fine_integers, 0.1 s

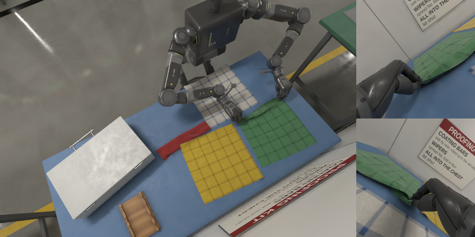R 503 -101 872, 50 12 -86, 85 9 51, 0, tips 15 44 124, 21 51 126, 5 44 124, -10 43 56, -22 42 51. L 508 204 872, 50 -12 -86, -86 8 -51, 0, tips 16 -41 124, 26 -47 125, 6 -45 124, -10 -43 56, -22 -42 51. Base. Camera 760 -576 2019, -36 13 -92, 48 88 -6
50282,-10112,87232,18298,20702,6304,0,1521,4402,12441,2148,5144,12600,539,4366,12355,-1037,4326,5556,-2205,4214,5054,50836,20405,87195,-18373,20663,-6304,0,1612,-4117,12417,2620,-4698,12462,587,-4468,12391,-1013,-4344,5580,-2202,-4217,5108,0,0,0

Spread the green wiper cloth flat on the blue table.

49725,-9977,87345,18176,20573,6497,0,1786,6747,11313,1989,3667,11976,489,3716,11905,-1047,4291,5649,-2164,4212,5046,50428,20216,87291,-18269,20542,-6504,0,1762,-6417,11317,2020,-3798,12062,464,-3743,11863,-1019,-4307,5668,-2143,-4173,5111,8,12,0
